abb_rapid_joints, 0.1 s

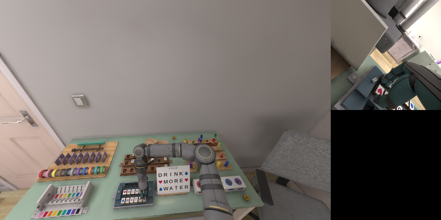R joints 18 81 81 97 -46 88 -105, 307 234 49, 0 0 -100, -100 2 0, 29, tips 12 18 105, 17 59 106, 4 60 105. Torso joints 510. Base. Camera 29 151 724, 84 -8 -53, -9 -100 0
MoveAbsJ [18.3,81.0,80.8,97.4,-45.8,88.4,-104.9], vmax, fine, tool0;
g_MoveTo 28.5;
Set_thumb [12.4,18.3,104.6];
Set_index [16.5,58.9,105.9];
Set_middle [3.8,60.1,105.2];
Set_torso [509.6];
Set_base [0.0,0.0,0.0];

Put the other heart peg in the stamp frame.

MoveAbsJ [17.6,79.0,82.9,93.3,-43.6,92.5,-106.2], vmax, fine, tool0;
g_MoveTo 30.3;
Set_thumb [12.4,18.5,104.6];
Set_index [16.4,58.8,106.0];
Set_middle [3.8,63.5,106.1];
Set_base [0.0,-0.1,0.0];
